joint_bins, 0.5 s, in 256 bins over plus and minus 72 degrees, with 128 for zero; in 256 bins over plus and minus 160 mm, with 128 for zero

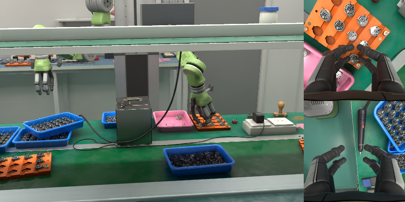R joints 35 -1 48 71 106 164 74, 433 -444 157, 0 1 -100, 100 -7 0, 47, tips 18 -31 146, 18 31 146, -18 31 146, -18 -31 146. L joints 1 40 14 27 130 112 -1, 601 270 37, -18 24 -96, 81 59 0, 6, tips 18 13 145, 18 -9 144, -18 -18 147, -18 18 147. Torso joints 720. Base. Camera 1971 -67 525, -96 7 -27, 8 100 -1

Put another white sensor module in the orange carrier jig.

128 128 128 128 128 128 128 95 128 128 128 128 128 128 128 128 128 128 128 128 128 127 129 129 128 129 128 17 128 130 128 128 125 129 128 126 128 128 130 129 128 128 128 128
